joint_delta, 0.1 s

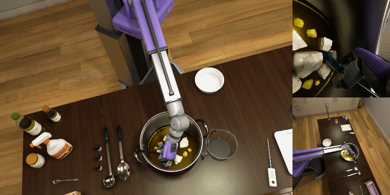R joints 43 74 220 -44 -52 7, 510 -599 78, -57 -34 -75, 67 -72 -19, 53, tips 15 12 122, 23 81 123, 7 81 123, -8 31 77, -18 32 66. Torso joints 707. Camera 766 -802 1328, -35 31 -88, 83 54 -14

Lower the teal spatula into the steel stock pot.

R500500500500500500506t500498500i500504500m500504500r500500501l500501505
